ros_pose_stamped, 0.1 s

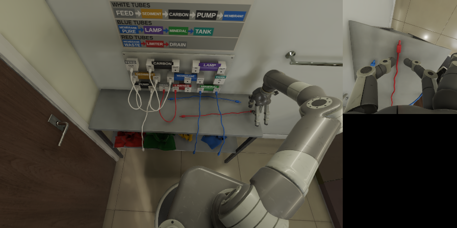R 745 -97 840, -1 0 -100, -85 -52 1, 20, tips 0 -23 176, 30 125 157, 0 20 178, -30 125 156. Base. Head 22 60. Camera 2 181 1769, 47 19 -86, 37 -93 0
pose: {position: {x: 0.7451, y: -0.0970, z: 0.8403}, orientation: {x: 0.872, y: -0.489, z: -0.002, w: 0.004}}
gripper: {position: 0.0200}
thumb: {thumb_x: 0.0000, thumb_y: -0.0229, thumb_z: 0.1758}
index: {index_x: 0.0303, index_y: 0.1250, index_z: 0.1565}
middle: {middle_x: 0.0000, middle_y: 0.0203, middle_z: 0.1781}
ring: {ring_x: -0.0303, ring_y: 0.1251, ring_z: 0.1564}
base: {forward: 0.0000, left: 0.0000, turn_left: 0.000}
head: {pan: 0.382, tilt: 1.044}

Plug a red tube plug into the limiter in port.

pose: {position: {x: 0.7457, y: -0.0986, z: 0.8391}, orientation: {x: 0.871, y: -0.492, z: 0.001, w: 0.002}}
gripper: {position: 0.0201}
thumb: {thumb_x: 0.0000, thumb_y: -0.0222, thumb_z: 0.1761}
index: {index_x: 0.0303, index_y: 0.1259, index_z: 0.1560}
middle: {middle_x: 0.0000, middle_y: 0.0201, middle_z: 0.1781}
ring: {ring_x: -0.0303, ring_y: 0.1252, ring_z: 0.1563}
base: {forward: -0.0001, left: 0.0000, turn_left: 0.000}
